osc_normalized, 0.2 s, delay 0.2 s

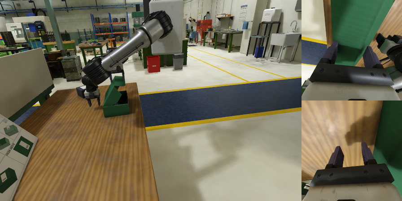R 516 77 847, 0 0 -100, -97 -22 0, 50. L 331 55 1011, 0 0 -100, 98 22 0, 70. Base. Camera 77 1099 1332, 3 -90 -43, -100 -1 -6

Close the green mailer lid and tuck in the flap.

[-0.044, -0.024, -0.004, 0.001, 0.000, -0.019, -0.92, 0.009, 0.005, 0.002, -0.001, 0.001, -0.028, -0.49, 0.000, 0.000, 0.000]
